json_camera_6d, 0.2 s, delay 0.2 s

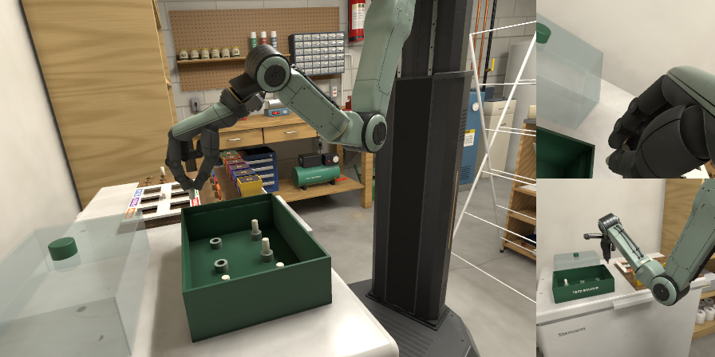R -153 5 597, -13 94 30, -99 -13 -3, 2, tips 20 44 149, 31 64 149, 9 67 150, -14 50 71. Base. Camera 297, -8 -95 -30
{"arm": {"position": [-0.153, 0.005, 0.597], "rotation": [-0.010, 0.306, -0.952, -0.992, -0.126, -0.030], "gripper": 0.002, "thumb": [0.020, 0.044, 0.149], "index": [0.031, 0.064, 0.149], "middle": [0.009, 0.067, 0.150], "ring": [-0.014, 0.050, 0.071]}, "base": [0.000, 0.000, 0.000]}

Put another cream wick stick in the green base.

{"arm": {"position": [-0.104, 0.036, 0.511], "rotation": [-0.024, 0.305, -0.952, -0.991, -0.131, -0.017], "gripper": 0.000, "thumb": [0.020, 0.049, 0.147], "index": [0.030, 0.063, 0.149], "middle": [0.008, 0.063, 0.149], "ring": [-0.014, 0.050, 0.071]}, "base": [0.000, 0.000, 0.000]}
